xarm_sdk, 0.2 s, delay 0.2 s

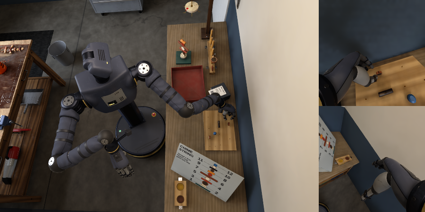R 497 -74 1262, 0 0 -100, 100 0 0, 96, tips 15 -12 123, 21 106 124, 4 106 125, -13 107 122, -28 104 102. L 444 643 868, 38 -17 -91, -40 -92 1, 12, tips 15 -27 124, 15 -66 125, 6 -43 74, -10 -40 66, -21 -39 60. Camera 783 125 2424, -39 7 -92, 43 90 -12
right.set_servo_cartesian([496.9, -73.8, 1262.1, -179.9, 0.0, 90.0])
right.set_gripper_position(850)
right.move_thumb(14.9, -12.0, 123.1)
right.move_index(21.1, 105.6, 124.2)
right.move_middle(3.9, 106.2, 125.3)
right.move_ring(-12.5, 106.7, 121.6)
right.move_little(-28.1, 104.4, 102.2)
left.set_servo_cartesian([443.6, 643.4, 868.0, 179.6, -24.9, -23.2])
left.set_gripper_position(107)
left.move_thumb(14.7, -27.4, 124.0)
left.move_index(15.3, -65.5, 125.1)
left.move_middle(6.2, -43.5, 74.4)
left.move_ring(-9.9, -40.0, 66.1)
left.move_little(-21.4, -39.2, 59.6)

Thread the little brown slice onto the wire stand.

right.set_servo_cartesian([496.6, -73.7, 1262.7, -180.0, 0.0, 90.0])
left.set_servo_cartesian([443.7, 643.9, 862.2, 179.8, -24.8, -23.2])
left.set_gripper_position(106)
left.move_thumb(14.6, -27.4, 124.0)
left.move_index(15.1, -66.0, 125.1)
left.move_middle(6.2, -43.4, 74.4)
left.move_ring(-9.8, -39.8, 65.9)
left.move_little(-21.3, -39.5, 59.5)
